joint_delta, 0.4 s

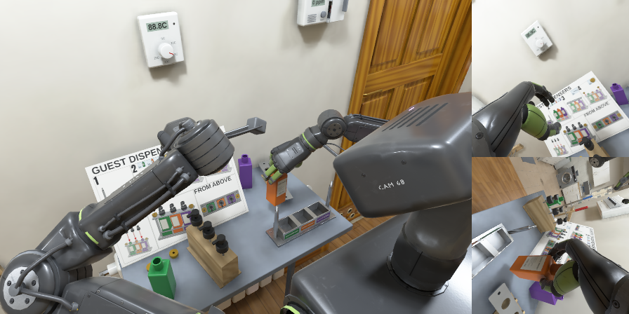R joints 80 55 -71 112 94 -56 -50, 488 -130 1064, 49 5 -87, -9 100 0, 40, tips 16 20 124, 24 75 125, 7 75 125, -10 41 57, -22 41 52. L joints 98 44 -52 130 58 -105 71, 443 144 1269, 43 -8 -90, -90 -1 -43, 43, tips 15 -18 124, 24 -76 125, 6 -76 125, -10 -40 66, -21 -39 59. Torso joints 451. Base. Camera -63 295 1625, 73 -37 -58, -48 -87 -4

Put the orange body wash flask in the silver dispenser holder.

R568581564594563426588486t502527493i498485497m499486496r499501499l500500500 L500500500500500500500501t501500500i500500500m500500499r500500501l500500500 B500500500
